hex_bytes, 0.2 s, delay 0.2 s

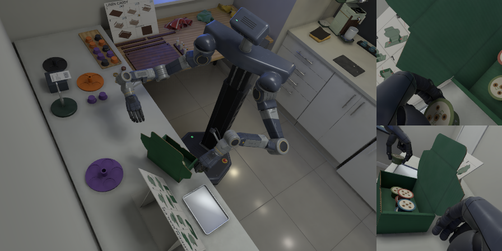R -72 1179 920, 34 91 -24, 27 -34 -90, 24, tips 15 27 124, 21 67 125, 5 66 125, -13 67 122, -28 69 109. L 267 1210 652, -11 99 -9, 80 14 59, 39, tips 15 -17 124, 24 -72 125, 7 -71 125, -10 -43 56, -22 -42 51. Base. Camera 1334, 13 79 60, 99 -16 0

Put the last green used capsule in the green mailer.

800800800800800800C0F8008008008008008008008008008008008008008008009C77038947FD80C821C03800800800800800800800800800800800800800800800800800800
